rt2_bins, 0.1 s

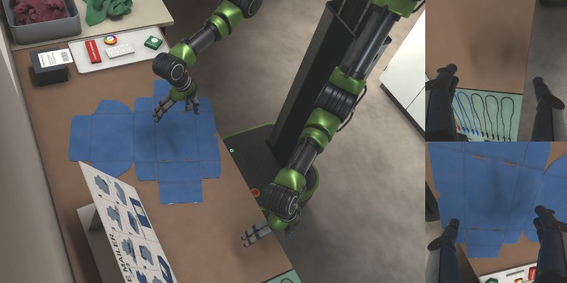R 575 26 128, 13 -1 -99, 99 -6 13, 126, tips 0 -75 146, 12 74 147, -12 74 147. L 474 523 82, 21 2 -98, -97 15 -20, 126, tips 0 75 145, 12 -74 147, -12 -74 147. Base. Camera 967 818 1223, -34 -48 -81, -90 41 14

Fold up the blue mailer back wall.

0 133 118 123 126 117 125 0 128 128 128 128 128 128 128 128 128 146 114 127 128 116 121 0 128 128 128 128 128 128 128 128 128 128 128 128
